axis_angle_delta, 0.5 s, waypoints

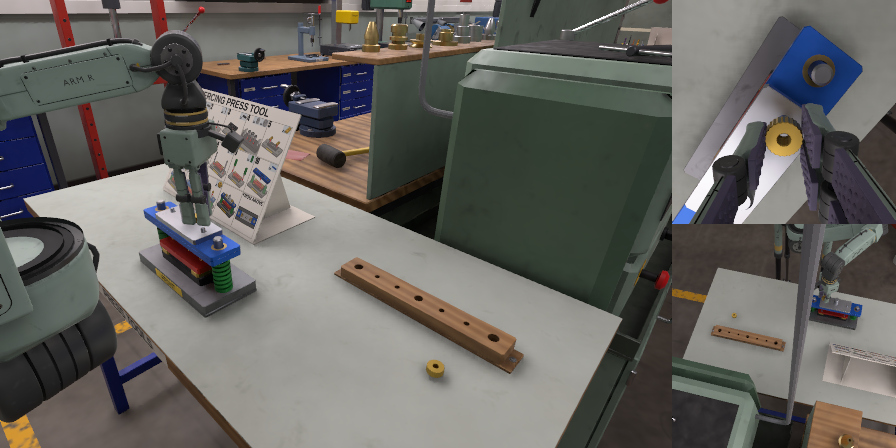R 513 178 163, 0 0 -100, -83 -56 0, 23. Base. Camera 198 -429 485, 65 60 -47, 68 -73 2

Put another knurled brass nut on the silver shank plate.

position: 0.0 0.0 -1.3; gripper: 0.0
